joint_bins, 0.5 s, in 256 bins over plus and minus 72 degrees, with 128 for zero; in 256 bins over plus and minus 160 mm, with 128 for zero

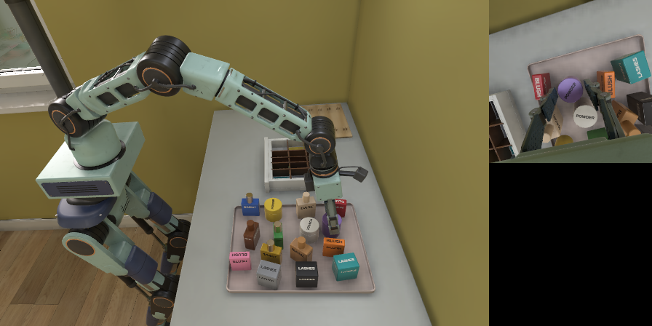R joints 22 59 15 66 -14 47 -6, 691 -150 884, 17 0 -99, 0 -100 0, 61. Torso joints 397. Base. Camera 548 -723 1589, -10 75 -65, 99 4 -10

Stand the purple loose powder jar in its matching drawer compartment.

128 128 128 128 128 128 128 89 128 128 128 128
